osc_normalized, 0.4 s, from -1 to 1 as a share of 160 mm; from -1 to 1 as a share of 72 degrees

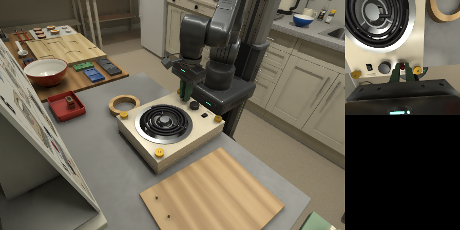R 406 112 939, 0 0 -100, -1 -100 0, 13. Base. Camera 841 507 1345, -53 -55 -65, -76 65 8

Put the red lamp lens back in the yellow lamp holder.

[-0.001, 0.002, -0.020, 0.000, 0.000, 0.000, 1.00, 0.000, 0.000, 0.000]
